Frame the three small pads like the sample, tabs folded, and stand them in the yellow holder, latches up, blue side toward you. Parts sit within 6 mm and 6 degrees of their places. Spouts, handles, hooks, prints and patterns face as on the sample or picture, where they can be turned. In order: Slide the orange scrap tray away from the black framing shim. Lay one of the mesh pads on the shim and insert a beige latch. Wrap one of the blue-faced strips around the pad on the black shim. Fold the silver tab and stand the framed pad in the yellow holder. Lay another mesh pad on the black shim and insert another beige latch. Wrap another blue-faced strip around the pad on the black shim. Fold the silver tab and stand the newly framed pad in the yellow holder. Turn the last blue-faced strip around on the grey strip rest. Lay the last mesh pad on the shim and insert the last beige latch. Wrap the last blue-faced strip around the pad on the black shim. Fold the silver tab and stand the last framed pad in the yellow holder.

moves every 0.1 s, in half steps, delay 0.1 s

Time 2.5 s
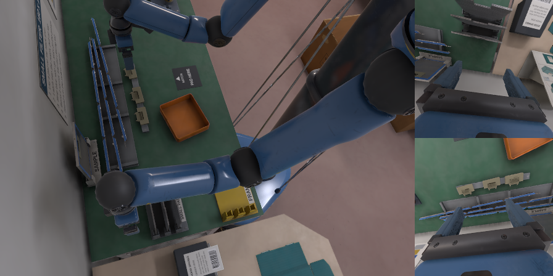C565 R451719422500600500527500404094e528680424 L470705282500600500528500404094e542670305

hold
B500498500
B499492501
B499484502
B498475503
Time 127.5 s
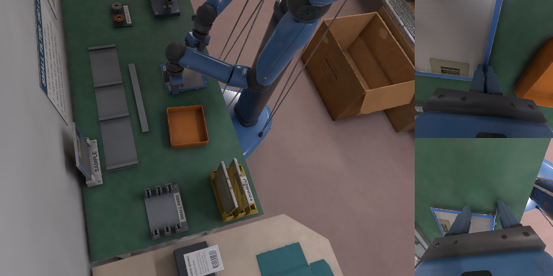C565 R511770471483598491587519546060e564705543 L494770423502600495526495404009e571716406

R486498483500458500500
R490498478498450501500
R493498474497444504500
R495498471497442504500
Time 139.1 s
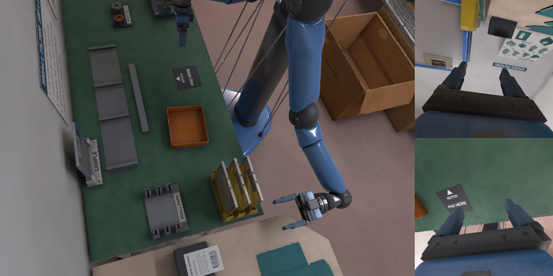C565 R499749477502598481488519597094e569711517 L585738288404500473527501404083e603704365

hold
hold
hold
hold
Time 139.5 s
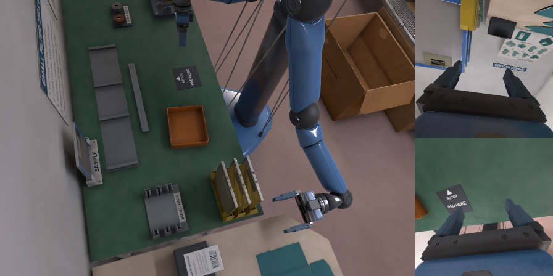C565 R498749477502598481489519597094e569711517 L585738288404500473527501404094e603703365

hold
hold
hold
hold
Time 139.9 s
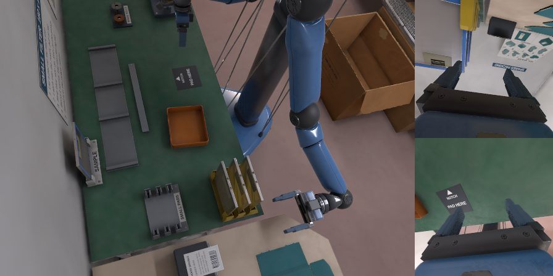C565 R498749477502598481489519597094e569711517 L585738288404500473527501404094e603703365

hold
hold
hold
hold
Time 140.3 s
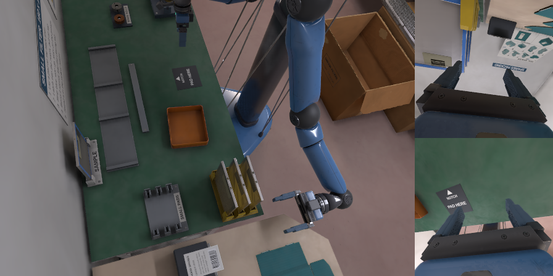C565 R498749477502598481489519597094e569711517 L585738288404500473527501404094e603703365

done
